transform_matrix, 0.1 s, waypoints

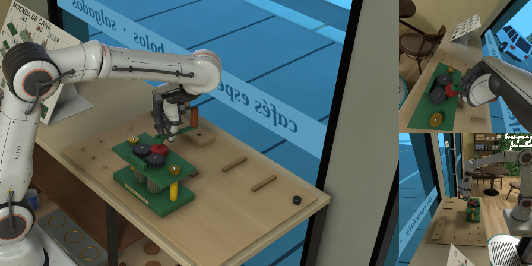R 557 5 195, 1 1 -100, 23 97 1, 10, tips 21 48 177, 35 78 178, 9 80 178, -14 61 79, -31 59 72. Base. Camera -379 -1063 1176, 58 58 -57, 73 -68 5
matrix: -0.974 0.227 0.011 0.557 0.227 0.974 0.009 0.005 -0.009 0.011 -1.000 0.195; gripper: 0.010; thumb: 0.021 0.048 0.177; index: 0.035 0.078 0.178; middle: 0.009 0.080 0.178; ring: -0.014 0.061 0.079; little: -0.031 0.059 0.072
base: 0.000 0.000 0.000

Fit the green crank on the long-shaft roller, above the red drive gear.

matrix: -0.975 0.222 0.020 0.557 0.222 0.975 0.008 0.004 -0.017 0.012 -1.000 0.193; gripper: 0.000; thumb: 0.027 0.080 0.165; index: 0.030 0.062 0.172; middle: 0.008 0.067 0.171; ring: -0.015 0.061 0.080
